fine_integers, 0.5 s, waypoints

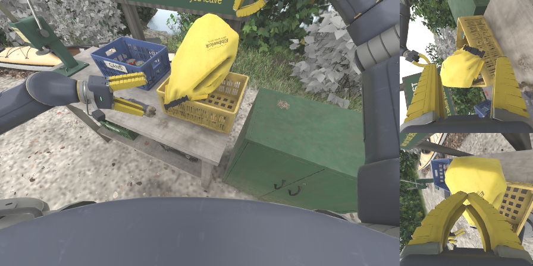R 787 -123 1310, 39 59 -70, -31 -63 -71, 0. L 463 213 1148, 35 -85 -38, -16 35 -92, 110. Camera 91 2 1473, 56 2 -83, 3 -100 0
78674,-12284,130960,-23008,5803,-3318,0,46321,21293,114751,-4924,24036,-16103,11010

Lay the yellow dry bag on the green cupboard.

86335,-12972,129002,-21335,6837,-3902,0,47224,22191,108133,-5260,22051,-18113,11015
